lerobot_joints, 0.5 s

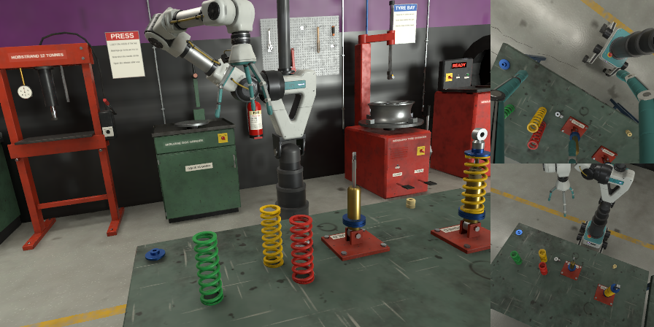R joints 2 126 18 115 -52 87 121, 369 -296 370, 0 1 -100, 0 100 1, 175, tips 0 -96 200, 83 48 200, -83 48 200. Torso joints 305. Base. Camera 1387 -581 470, -94 24 -25, 27 96 -8
{"j1.pos": 2.0, "j2.pos": 125.6, "j3.pos": 17.7, "j4.pos": 115.2, "j5.pos": -51.8, "j6.pos": 86.6, "j7.pos": 120.7, "grip.pos": 100, "thumb_x.pos": 0.0, "thumb_y.pos": -96.2, "thumb_z.pos": 199.6, "index_x.pos": 83.2, "index_y.pos": 48.0, "index_z.pos": 199.6, "middle_x.pos": -83.2, "middle_y.pos": 48.0, "middle_z.pos": 199.6, "t1.pos": 304.7, "forward.pos": 0.0, "left.pos": 0.0, "turn_left.pos": 0.0}

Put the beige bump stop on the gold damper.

{"j1.pos": 4.4, "j2.pos": 122.9, "j3.pos": 16.4, "j4.pos": 114.9, "j5.pos": -51.6, "j6.pos": 87.6, "j7.pos": 120.7, "grip.pos": 100, "thumb_x.pos": 0.0, "thumb_y.pos": -96.2, "thumb_z.pos": 199.6, "index_x.pos": 83.2, "index_y.pos": 47.9, "index_z.pos": 199.6, "middle_x.pos": -83.2, "middle_y.pos": 48.0, "middle_z.pos": 199.6, "t1.pos": 304.7, "forward.pos": -0.2, "left.pos": 3.6, "turn_left.pos": 0.0}
